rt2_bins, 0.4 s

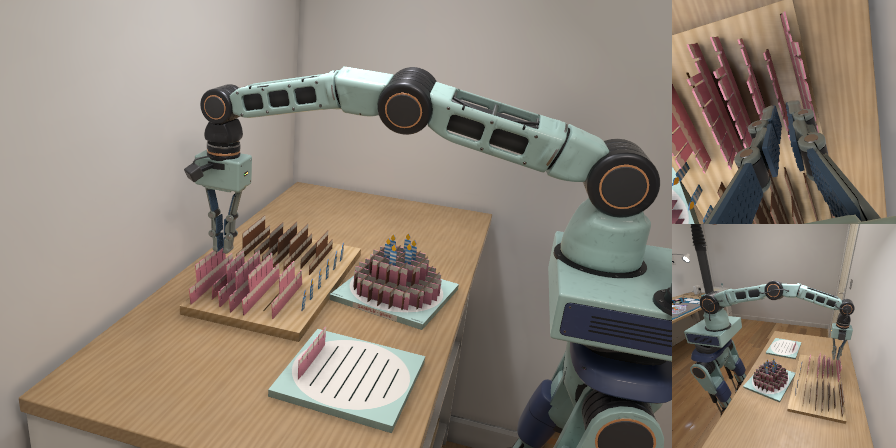R 732 -9 122, 1 -1 -100, 100 -3 1, 10. Base. Camera 206 1111 669, 23 -90 -37, -96 -28 6

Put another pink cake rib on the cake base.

0 129 128 108 128 128 128 237 128 128 128
